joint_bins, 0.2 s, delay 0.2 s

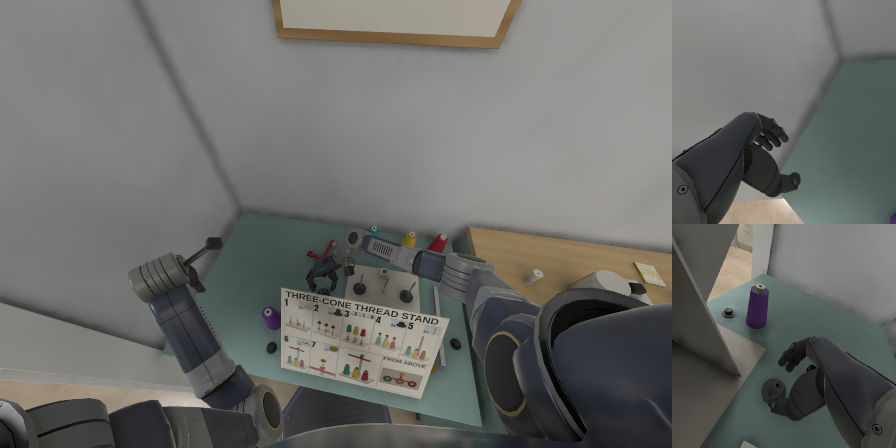R joints 25 46 -91 51 102 -53 -60, 430 -19 62, -33 9 -94, 26 96 0, 46, tips 15 16 124, 24 78 126, 6 77 125, -10 40 66, -21 39 59. L joints -57 14 75 118 -24 -84 12, 422 319 256, 0 0 -100, -76 -64 0, 50, tips 15 -15 124, 21 -79 126, 4 -79 125, -12 -80 122, -27 -82 109. Torso joints 718. Base. Camera 108 -13 823, 61 -10 -78, -16 -99 0

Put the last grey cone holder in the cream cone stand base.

122 125 133 117 130 128 119 92 128 129 128 128 126 128 127 126 128 128 128 128 128 128 128 128 128 128 128 128 128 128 133 128 128 128 128 128 128 128 128 128 128 128 128 128 128 128 128 128 128 128
